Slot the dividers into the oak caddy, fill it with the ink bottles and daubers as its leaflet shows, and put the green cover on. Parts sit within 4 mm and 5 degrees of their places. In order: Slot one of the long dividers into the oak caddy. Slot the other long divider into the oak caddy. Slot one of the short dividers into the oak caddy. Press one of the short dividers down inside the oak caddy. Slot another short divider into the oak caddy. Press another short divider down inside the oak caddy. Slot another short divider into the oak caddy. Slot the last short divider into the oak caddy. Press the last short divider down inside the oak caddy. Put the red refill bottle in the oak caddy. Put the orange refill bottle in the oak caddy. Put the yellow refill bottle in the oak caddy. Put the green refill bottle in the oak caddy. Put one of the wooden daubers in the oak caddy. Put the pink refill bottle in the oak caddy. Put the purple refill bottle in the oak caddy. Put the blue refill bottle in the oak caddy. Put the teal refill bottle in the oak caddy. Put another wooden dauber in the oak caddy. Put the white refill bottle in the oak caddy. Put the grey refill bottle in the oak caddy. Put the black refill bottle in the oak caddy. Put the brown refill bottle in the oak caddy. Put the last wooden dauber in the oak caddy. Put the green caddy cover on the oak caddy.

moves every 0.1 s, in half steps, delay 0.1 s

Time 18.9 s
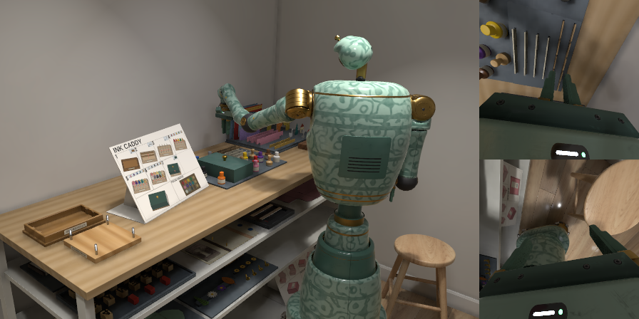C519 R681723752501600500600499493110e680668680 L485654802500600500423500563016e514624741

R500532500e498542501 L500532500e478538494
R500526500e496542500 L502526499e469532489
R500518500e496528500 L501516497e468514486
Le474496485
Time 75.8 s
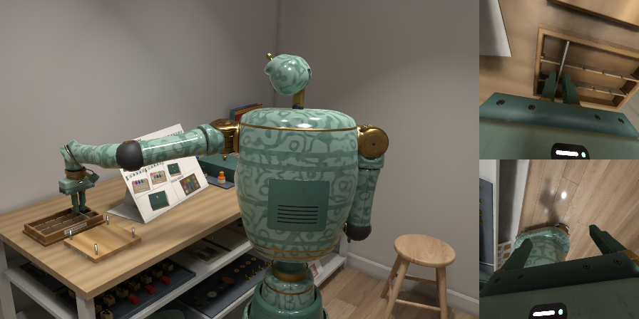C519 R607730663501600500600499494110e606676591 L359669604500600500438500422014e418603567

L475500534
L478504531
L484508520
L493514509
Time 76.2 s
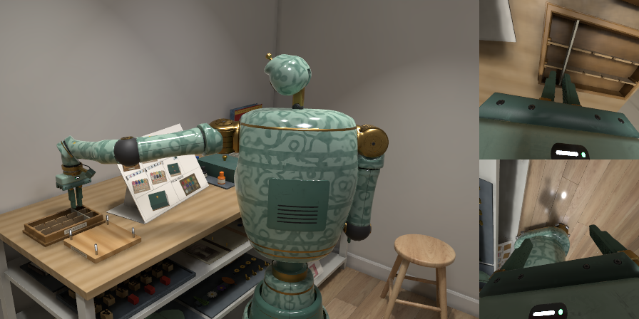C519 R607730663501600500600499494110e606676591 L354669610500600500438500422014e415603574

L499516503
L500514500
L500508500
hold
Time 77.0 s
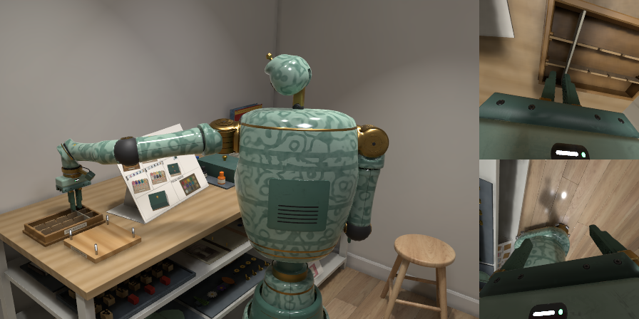C519 R607730663501600500600499494110e606676591 L353671612500600499438500422014e415604575

L503432501500502500503
L503412507500504500500e500474496
L502400514500508500500e499472503
L505398528500514500500e496468512
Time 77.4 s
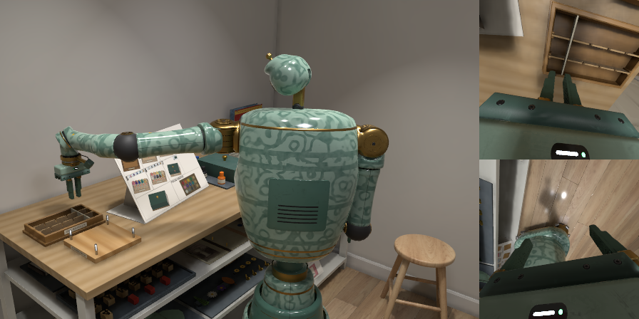C519 R607730663501600500600499494110e606676591 L353658612500600500437500423017e415600574

L511404543500518500500e494470522
L526420563503522501500e492476523
L539438577503524503500e496482517
L551454585506522504500e495488515
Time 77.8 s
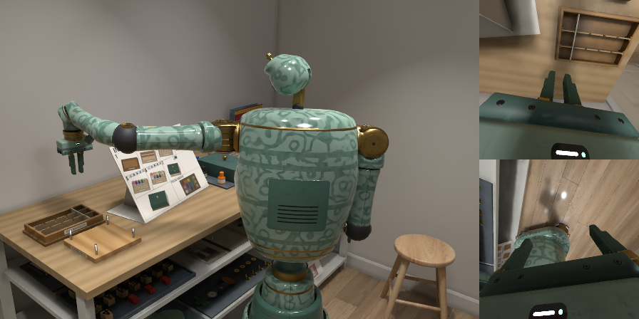C519 R607730663501600500600499494110e606676591 L357637623499600501426500433017e414593578

L557466589509520505500e496494512
L555472594509518505500e493498525
L548476595509516505500e489500537
L539480594508514503500
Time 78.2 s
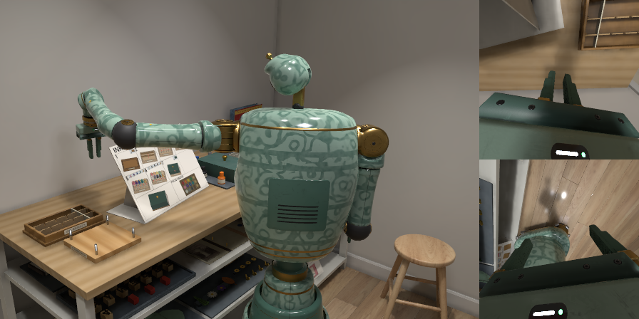C519 R607730663501600500600499494110e607676591 L368630643495600507417500444017e412592583

L528482588505514502500
L518486575503514503500
L514490559503510503500
L507492538503506501500
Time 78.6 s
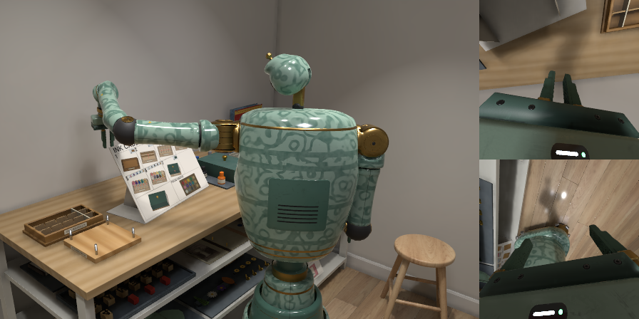C519 R607730663501600500600499494110e607676591 L374627659494599511412500452017e411592592

L505494522502504499500
L502498510
hold
hold
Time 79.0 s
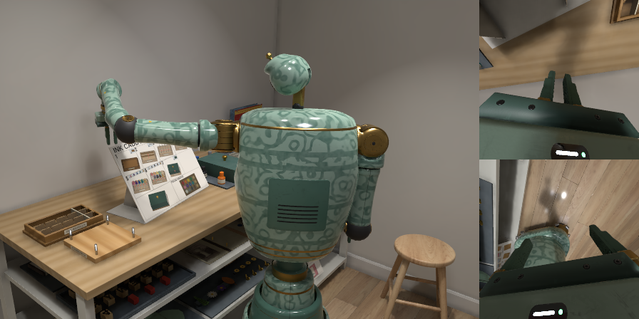C519 R607730663501600500600499494110e607676591 L375626665494599512411500455017e410592597

hold
B501500500
B503498500
B507494500
L503498501 B512491500
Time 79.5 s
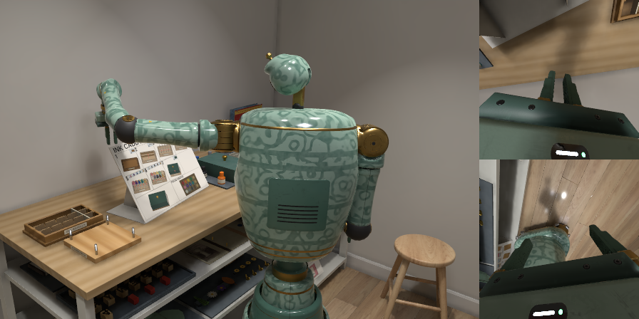C519 R608730664501600500600499494110e608676592 L375626666494599512411500455017e412592599

B516489500
B519487500
B522484500
B525481500
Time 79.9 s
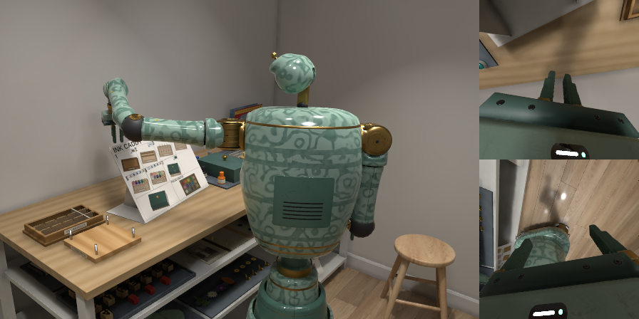C519 R613730671501600500600499494110e614676600 L381626673494599512411500455017e418592606

B529479500
B531478500
B532478500
B533477500
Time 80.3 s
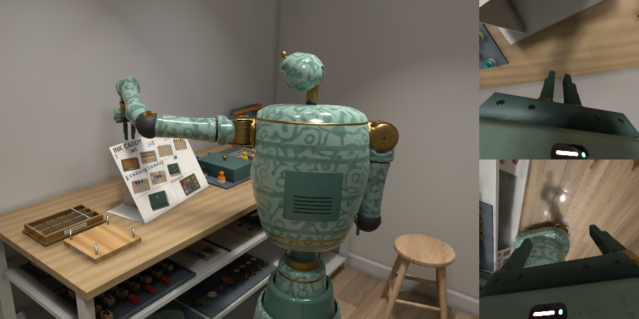C519 R623730683501600500600499494110e624676612 L391626685494599512411500455017e428592619

B534476500
B534475499
B534475499
B533476500
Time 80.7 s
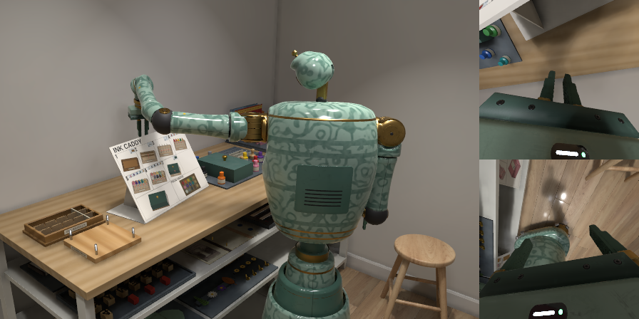C519 R633730695501600500600499493110e633676623 L401626697494599512411500455017e436592629

B532477500
B531478500
B529480500
B526482500
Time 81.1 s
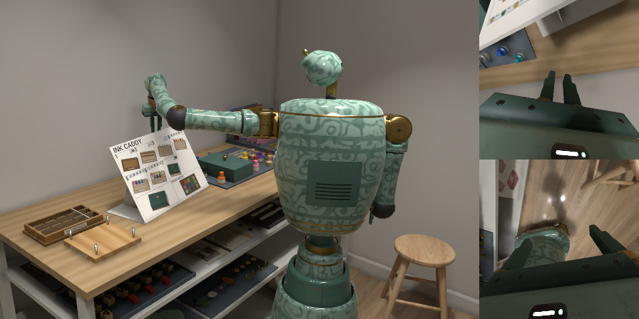C519 R645730710501600500600499493110e646676639 L413626712494599512411500455017e449592646

B522484500
B519486500
B516489500
B512491500
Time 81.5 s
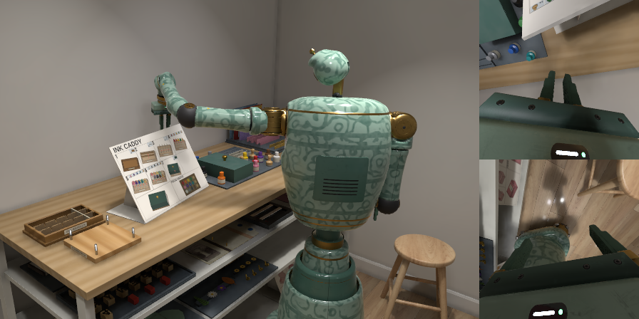C519 R652730718501600500600499493110e652676647 L420626721494599512411500455017e456592654

B507494500
hold
hold
hold
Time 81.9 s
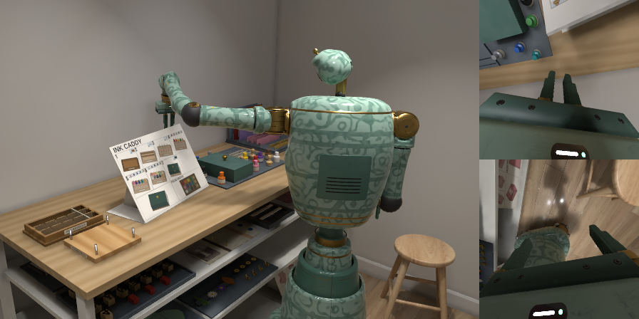C519 R655730721501600500600499493110e654676649 L422626723494599512411500455017e458592656

hold
hold
hold
hold
